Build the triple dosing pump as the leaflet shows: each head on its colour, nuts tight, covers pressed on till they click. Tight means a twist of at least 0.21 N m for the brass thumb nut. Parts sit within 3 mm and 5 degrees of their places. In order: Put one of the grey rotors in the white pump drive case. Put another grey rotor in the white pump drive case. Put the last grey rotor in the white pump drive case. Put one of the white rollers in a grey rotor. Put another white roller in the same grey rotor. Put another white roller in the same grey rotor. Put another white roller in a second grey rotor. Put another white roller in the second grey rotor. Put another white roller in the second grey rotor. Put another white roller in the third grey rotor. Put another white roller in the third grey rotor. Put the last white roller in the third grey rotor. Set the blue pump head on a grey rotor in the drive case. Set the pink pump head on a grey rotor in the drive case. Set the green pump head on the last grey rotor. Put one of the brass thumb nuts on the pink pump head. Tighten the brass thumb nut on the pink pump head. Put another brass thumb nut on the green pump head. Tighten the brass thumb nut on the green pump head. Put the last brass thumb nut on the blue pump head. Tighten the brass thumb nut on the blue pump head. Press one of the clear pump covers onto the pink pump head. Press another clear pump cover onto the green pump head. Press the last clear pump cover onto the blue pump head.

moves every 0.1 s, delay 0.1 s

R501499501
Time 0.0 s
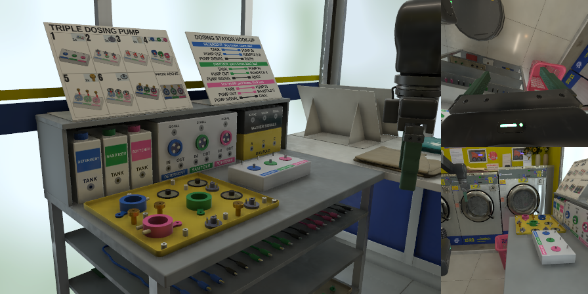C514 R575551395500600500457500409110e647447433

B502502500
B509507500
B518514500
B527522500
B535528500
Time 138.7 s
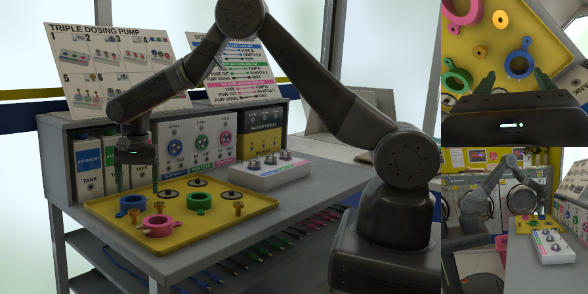C514 R445596493500600500400500505086e512484457

hold
hold
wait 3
R501499501
hold
hold
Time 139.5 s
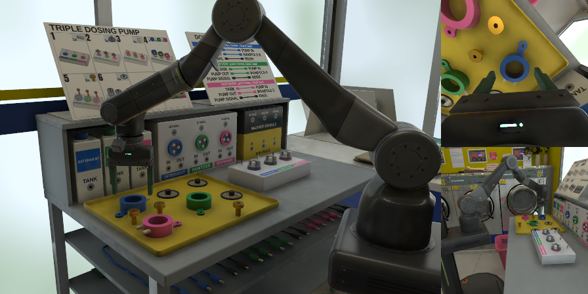C514 R443596492500600500400500503086e511485457

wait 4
R501508500
R501516500
R501519500
R501514500
R502508500
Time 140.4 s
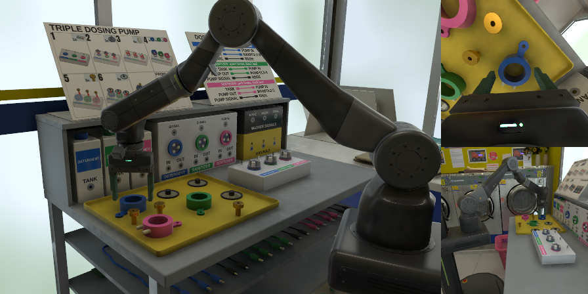C514 R443602492500600500400500504086e509488458

R501502500
hold
R500499500500500501473
hold
hold
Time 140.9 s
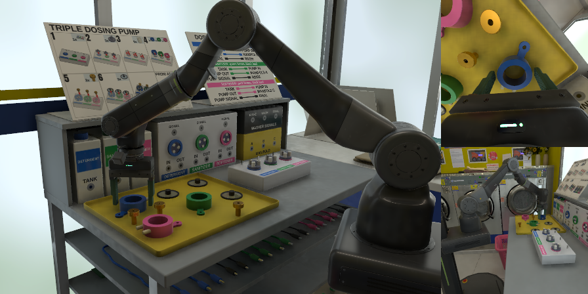C514 R443604492500600500400500503086e508489458

hold
hold
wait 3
R502490500
R503482501500501500500
R510478505500505500500
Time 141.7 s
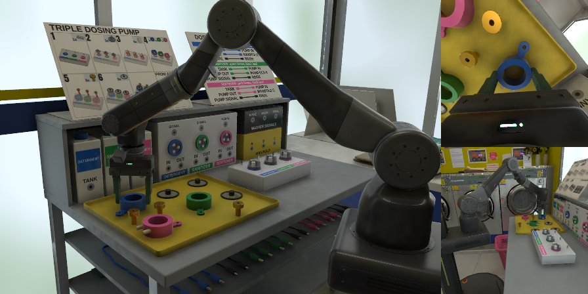C514 R443602492500600500400500504071e509488458

R518481511500511500500
R527485516500515500500
R532490519500518500500
R534492520500519500500
R534492521500519500500
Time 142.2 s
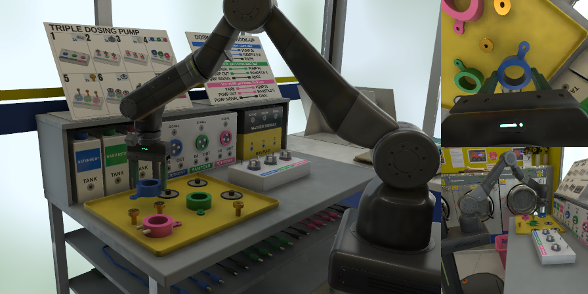C514 R455594499499600500404499528071e517479460

R534493521500518499500
R534493521500518499500
R534493520500518500500
R534492520501519500500
R534492520501519500500
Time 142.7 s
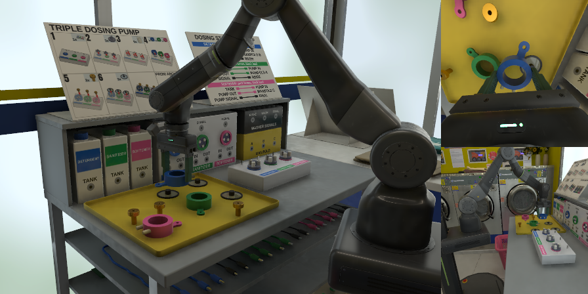C514 R475590512500600500421500562071e529470467

R534492520500518500500
R534493521500518500500
R534493521500519499500
R534493520500519499500
R534493520500518500500
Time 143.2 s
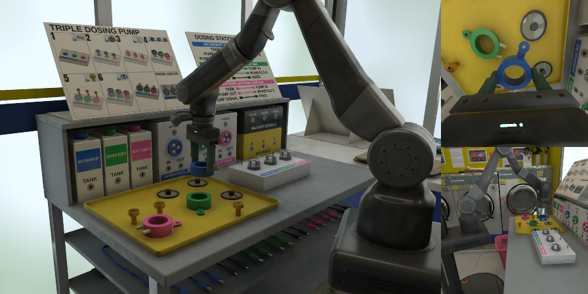C514 R491587522500600500444500583071e537466471

R534492520500518500500
R534492520500518500500
R533492520501518500500
R534493520501519499500
R534493520500519499500
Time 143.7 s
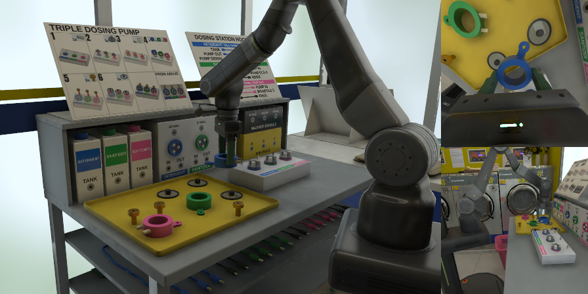C514 R509584533500600500475500597071e547462476

R534492520500518500500
R534492520500518500500
R533493519500519500500
R532496519500519500500
R530498517501518500500
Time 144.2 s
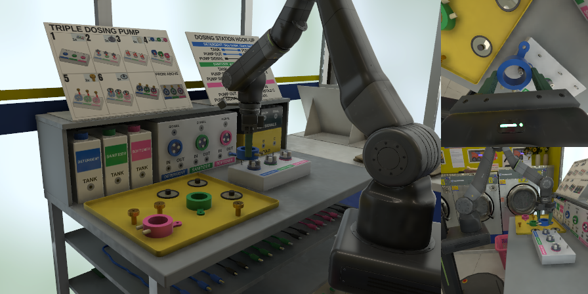C514 R526580544500600500510500599071e556460480

R523502513501518499500
R514504507500517499500
R506504503500511500500
R503501500
hold
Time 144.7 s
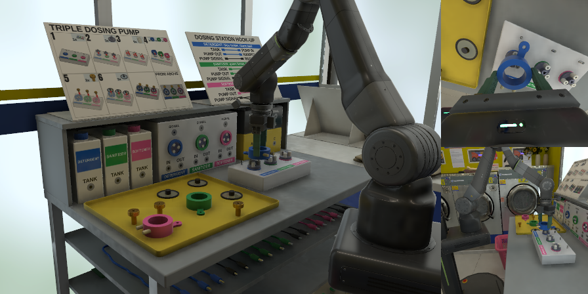C514 R535582549500600500536500593071e559461484

hold
hold
hold
R499499498
hold
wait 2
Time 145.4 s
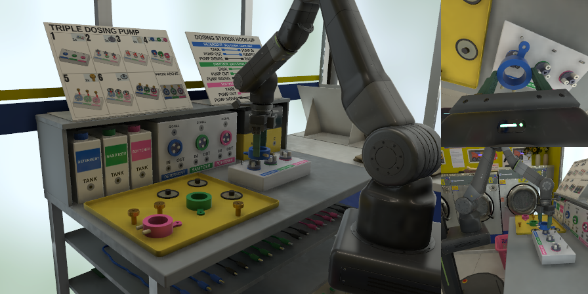C514 R535582549500600500536500593071e559461484

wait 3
R495500500
R491502502
R491504503
R495504501
R498505499
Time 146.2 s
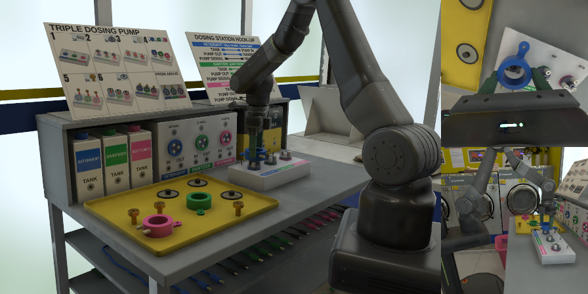C514 R531584550500600500536500593071e557463486

R500508499
R500510499
R501510499
R501509498
R501509499
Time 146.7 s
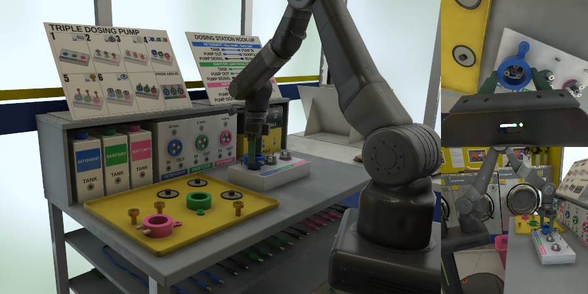C514 R531589550500600500536500593071e555465488

R500508499
R500507499
hold
R501500499
hold
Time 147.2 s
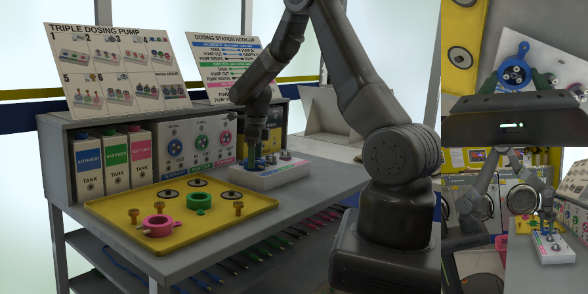C514 R531592550500600500536500593071e554467490

hold
R501500499500500500514
R501500499500500500508
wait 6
R500490498
R499480497500499500500
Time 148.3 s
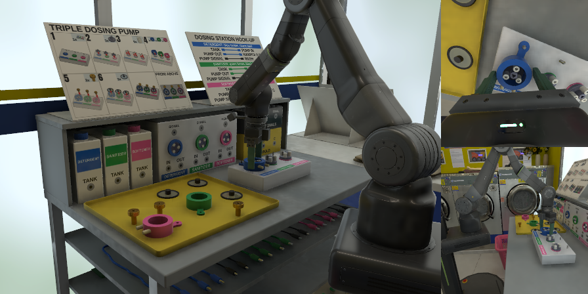C514 R531592550500600500536500593079e554466489

R496474492500497500500
R490476484500495500506
R481487472500493500500
R474499462500492500500
R469505456500492500500
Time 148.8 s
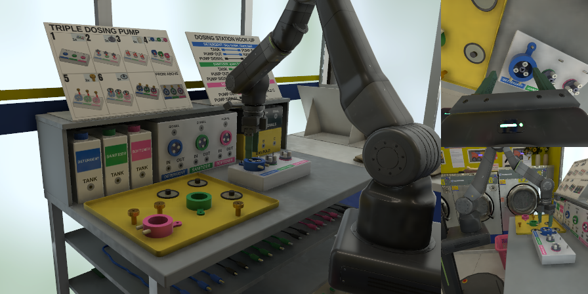C514 R525583542500600500528500596085e554461479

R468506453500493500500
R467507453500493501500
R468507453500492501500
R468507453500492500500
R467507453499492500500
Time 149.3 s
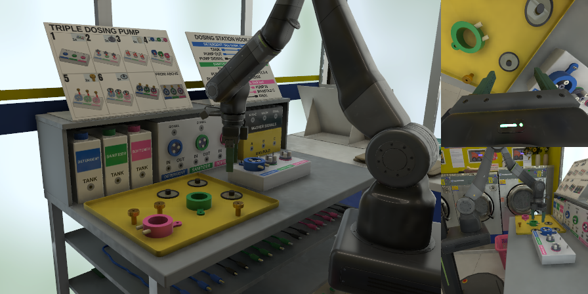C514 R509586520500600501515499599085e548459470

R468507453499492500500
R468507454500493501500
R468507454500493501500
R467507454499492500500
R467506454499492500500
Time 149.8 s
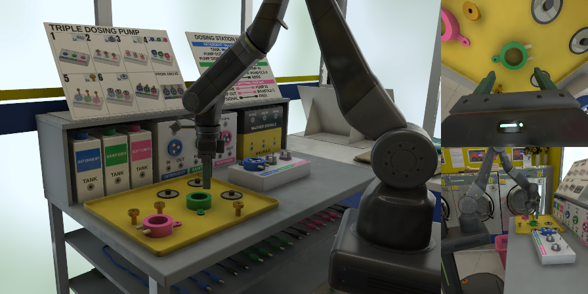C514 R491590495500600501501499600085e538461458

R468507453500492501500
R468506454500492501500
R468507455499493500500
R471506459499493500500
R475506464499492501500
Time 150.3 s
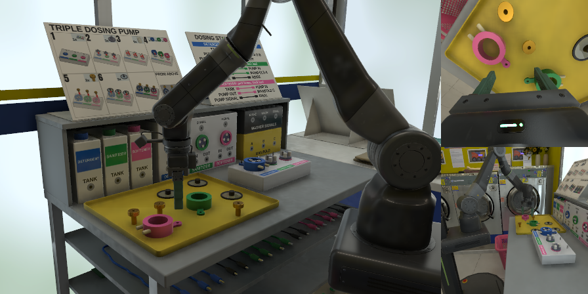C514 R474594471501600501487500599085e528465445

R482503473500492501500
R489502483500493500500
R496500492
R499500498499498501500
hold
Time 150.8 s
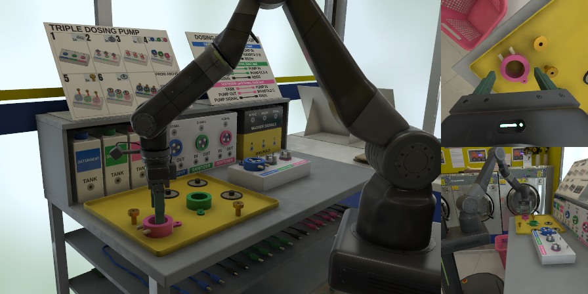C514 R465596458501600501475500597085e523469438

R501499501
hold
hold
R502499501
R502499502
hold
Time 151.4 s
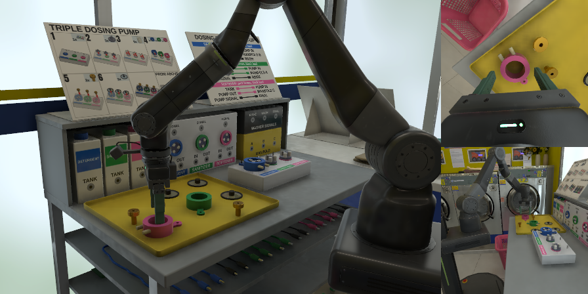C514 R465596458500600500474500597085e524469439

hold
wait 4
R501508500
R501516500500501500500
R501518500
R501514500
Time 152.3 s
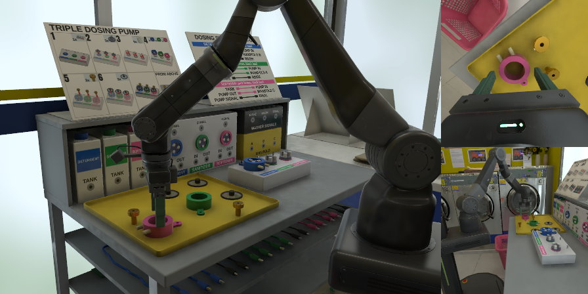C514 R465600459500600500475500597085e522470439

R501508500
hold
hold
R501499501500500500473
hold
hold
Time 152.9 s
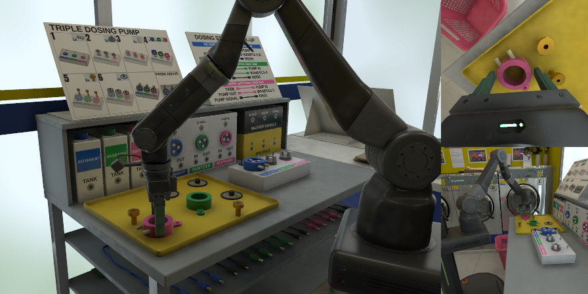C514 R465604459500600500475500597085e519473439

hold
hold
hold
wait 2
R502490500
R503481502500499500500
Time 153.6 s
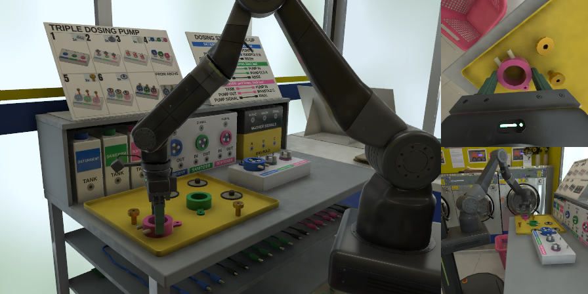C514 R465603459500600500475500597071e520472439

R509478510500495500500
R516480520500490500500
R524484531500487500500
R531488539500486500500
R534490543500486500500
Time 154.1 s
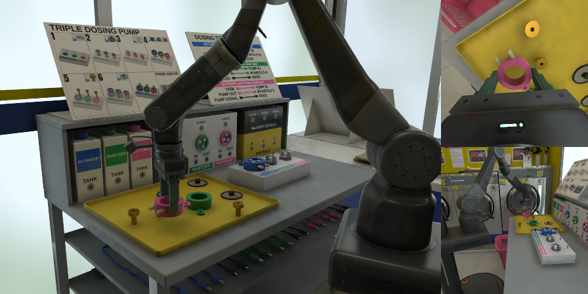C514 R472594469500600500460500592071e527466443

R535490544501485500500
R534489545501485500500
R534489544500485500500
R535490544500485500500
R535490544501485500500
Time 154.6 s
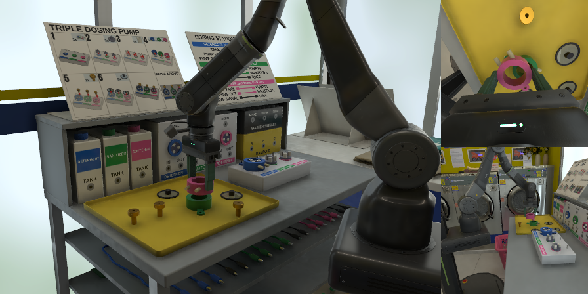C514 R490589492500600499437500577071e538460455

R534489544501486499500
R534489544501486499500
R534490544500485500500
R534490543500485500500
R534489543501485500500
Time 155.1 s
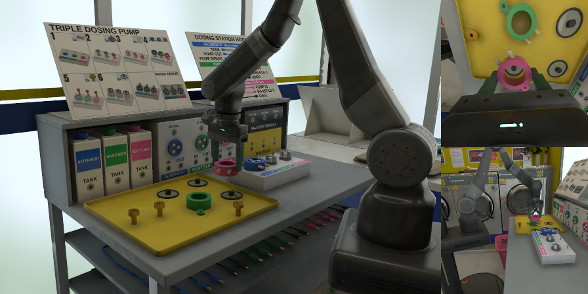C514 R509584516499600499418500557071e548458466

R534489543501485499500
R534490544501485499500
R534490544500485500500
R534489543500485500500
R534489543501485500500
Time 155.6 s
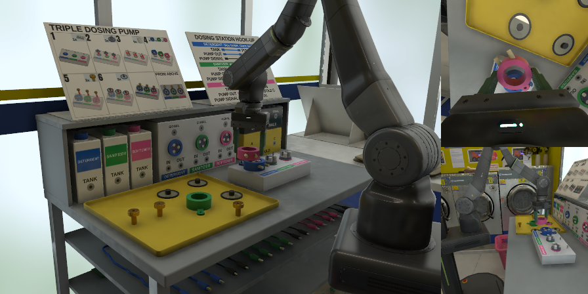C514 R527579540499600499405500533071e557458477

R534490543501485499500
R534490543501486499500
R534492543501486500500
R534493543501485500500
R534499543500485500500
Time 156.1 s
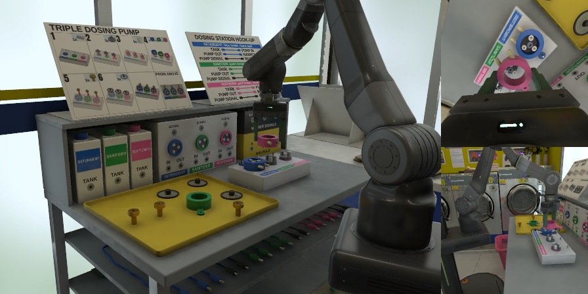C514 R545574563500600500400500506071e564462488

R533504541500485500500
R530511537501485500500
R524514530501485499500
R516514520501485499500
R509511511501486500500
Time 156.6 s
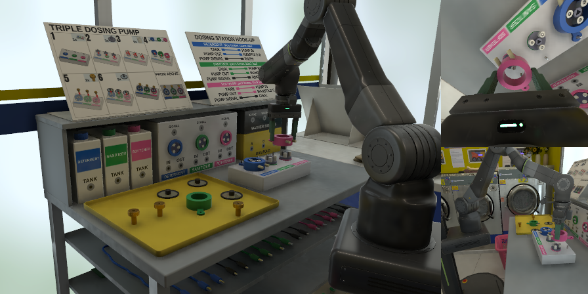C514 R560579583500600500402500478071e569471503

R505505504501492500500
hold
R500499498500500500500
hold
R500499499
